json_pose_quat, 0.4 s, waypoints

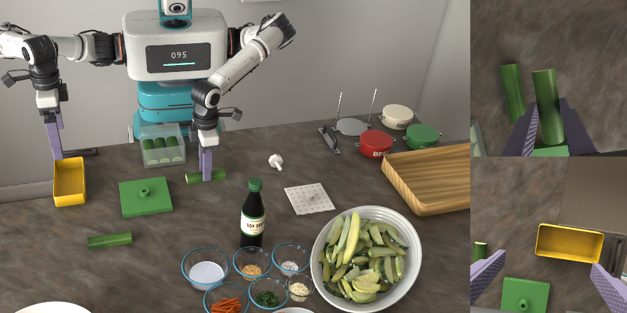R 460 -353 212, 0 0 -100, -100 -7 0, 128. L 494 34 81, 0 -1 -100, 100 7 0, 33. Base. Camera 1623 -128 1022, -77 17 -61, 19 98 3
{"right": {"position": [0.460, -0.353, 0.212], "rotation": [0.002, 0.732, -0.681, 0.001], "gripper": 0.128}, "left": {"position": [0.494, 0.034, 0.081], "rotation": [0.003, 0.681, 0.732, -0.001], "gripper": 0.033}, "base": [0.000, 0.000, 0.000]}

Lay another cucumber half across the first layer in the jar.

{"left": {"position": [0.371, -0.026, 0.117], "rotation": [0.001, 0.682, 0.732, -0.003], "gripper": 0.030}}
